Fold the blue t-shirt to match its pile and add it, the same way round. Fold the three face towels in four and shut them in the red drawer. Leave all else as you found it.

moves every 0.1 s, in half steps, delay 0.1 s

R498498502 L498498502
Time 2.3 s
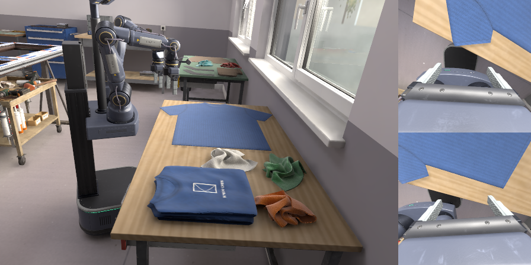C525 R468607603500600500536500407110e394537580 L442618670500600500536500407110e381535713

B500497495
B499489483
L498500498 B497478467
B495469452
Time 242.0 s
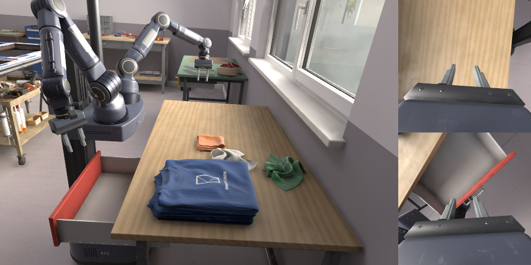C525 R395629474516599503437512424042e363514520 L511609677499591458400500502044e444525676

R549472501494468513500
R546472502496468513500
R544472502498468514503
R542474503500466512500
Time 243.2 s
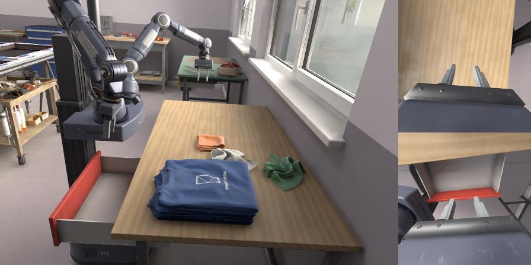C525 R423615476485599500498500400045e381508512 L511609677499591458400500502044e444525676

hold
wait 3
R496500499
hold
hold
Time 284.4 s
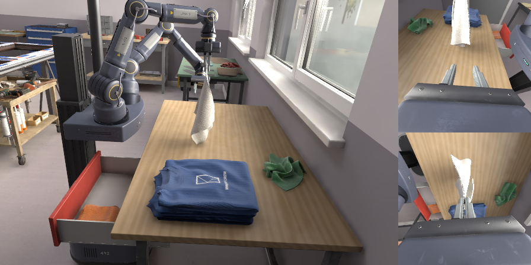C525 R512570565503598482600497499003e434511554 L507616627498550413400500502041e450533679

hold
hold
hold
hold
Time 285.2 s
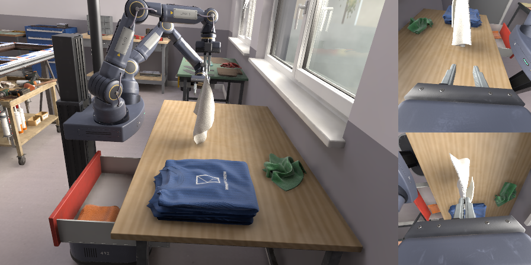C525 R512570565503598482600497499003e434511554 L507616627498550413400500502041e450533679

hold
hold
hold
hold
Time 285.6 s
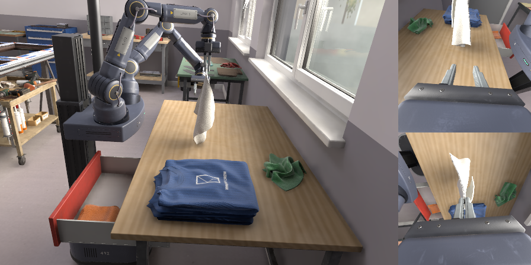C525 R512570565503598482600497499003e434511554 L507616627498550413400500502041e450533679

hold
hold
hold
hold
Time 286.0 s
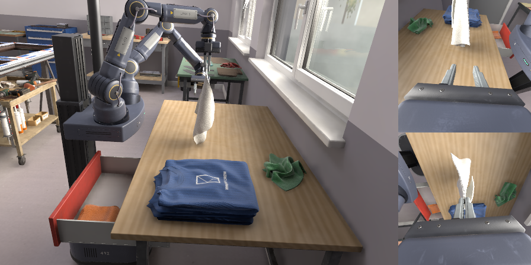C525 R512570565503598482600497499003e434511554 L507616627498550413400500502041e450533679

hold
hold
hold
hold
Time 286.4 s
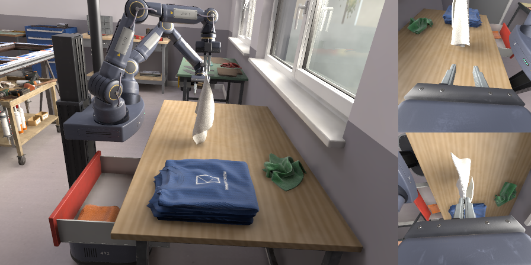C525 R512570565503598482600497499003e434511554 L507616627498550413400500502041e450533679

hold
hold
hold
hold
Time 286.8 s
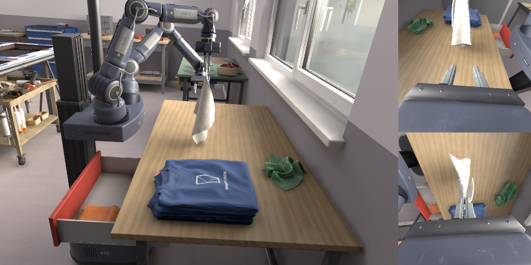C525 R512570565503598482600497499003e434511554 L507616627498550413400500502041e450533679

hold
hold
hold
hold
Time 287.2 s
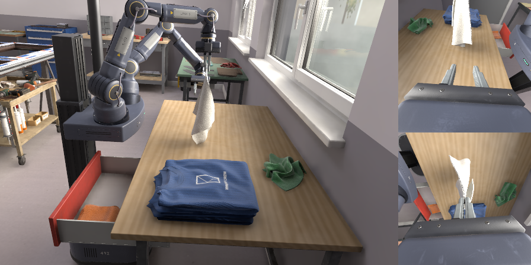C525 R512570565503598482600497499003e434511554 L507616627498550413400500502041e450533679

hold
hold
hold
hold
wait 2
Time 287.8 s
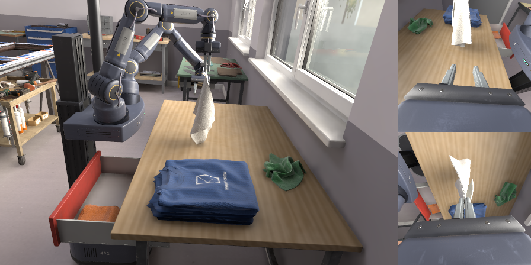C525 R512570565503598482600497499003e434511554 L507616627498550413400500502041e450533679

hold
hold
hold
hold
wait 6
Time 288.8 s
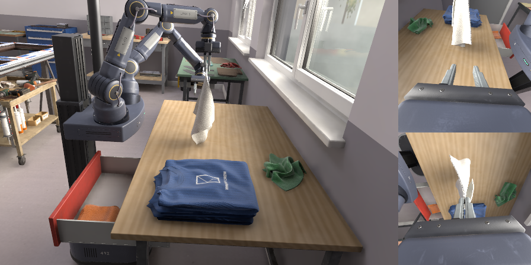C525 R512570565503598482600497499003e434511554 L507616627498550413400500502041e450533679

hold
hold
hold
hold
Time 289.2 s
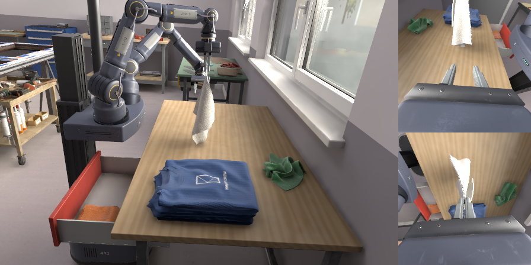C525 R512570565503598482600497499003e434511554 L507616627498550413400500502041e450533679

hold
hold
hold
hold
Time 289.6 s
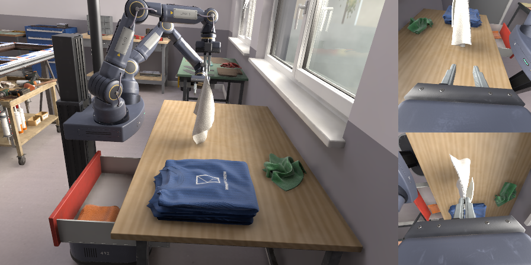C525 R512570565503598482600497499003e434511554 L507616627498550413400500502041e450533679

hold
hold
hold
hold
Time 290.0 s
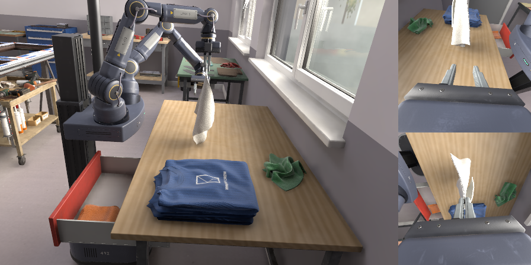C525 R512570565503598482600497499003e434511554 L507616627498550413400500502041e450533679

hold
hold
L486498485500494500500
L475498469498488500500
R497498495 L466496453498482500500
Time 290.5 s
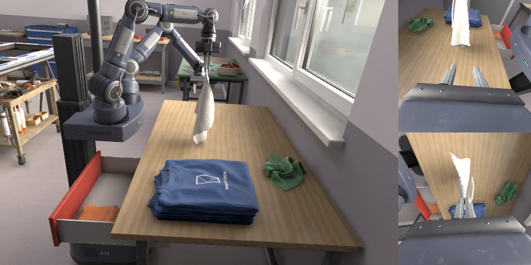C525 R512570565503598482600497499003e434511554 L505616625501550413400500499041e449533679

L459498444498476500500
L458500442498474498500
L461502446498474500500
L469502448498474500500
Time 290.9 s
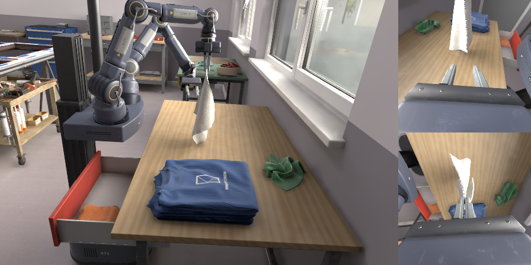C525 R512570564503598482600497499003e434511554 L496617612519548414402500479041e440526679

L475502449498474500500
L483502456500474500500
L491502460500474500500
L498504463498476500500
